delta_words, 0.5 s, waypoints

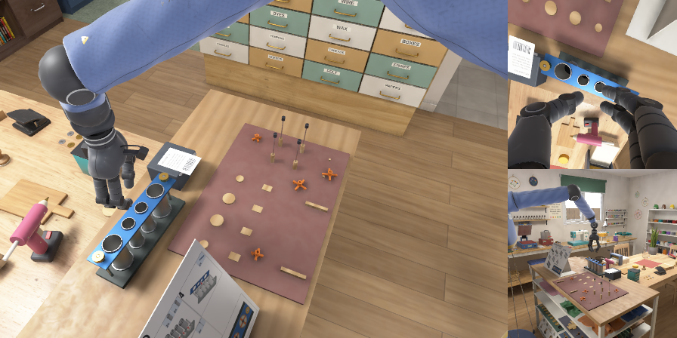R -293 678 483, -1 100 1, -10 1 -99, 29, tips 0 -27 177, 15 25 178, -15 25 178. Base. Camera 909, 2 77 63, 100 -2 0

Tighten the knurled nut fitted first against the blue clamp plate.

R right 22 down 2 away 47 tipaway 1 ccw 43 open 1t500501500i500501501m500501500 B500501500
